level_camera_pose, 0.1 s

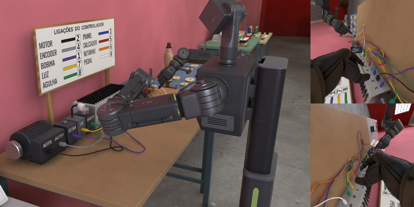R 40 482 1667, -55 81 17, -30 0 -95, 14, tips 12 21 104, 13 58 105, 6 36 62, -8 34 55, -18 33 50. L -102 482 1428, -60 74 31, -45 1 -90, 16, tips 13 -20 105, 12 -60 105, 6 -36 62, -8 -34 55, -18 -33 50. Base. Camera 652, 1 33 94, 100 -2 0
R510621667445581517470500405014t500500500i500500500m500500500r500500500l500500500 L474621607440574531455501410016t500500500i500500500m500500500r500500500l500500500 B500500500

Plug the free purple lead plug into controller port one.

done
